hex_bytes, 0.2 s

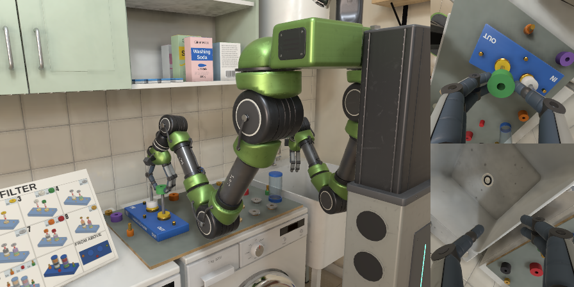R 357 420 1456, 2 97 24, -7 24 -97, 62, tips 0 -40 146, 12 39 147, -12 39 147. L -203 386 1091, 2 100 -2, -89 3 46, 34, tips 0 26 144, 12 -25 146, -12 -25 147. Base. Camera 546, -1 21 98, 100 3 0

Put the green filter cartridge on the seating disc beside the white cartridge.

80080080080080080080B80080080080080080080080080080C80D9A0800800800D8F800800800800800800800800800800800800
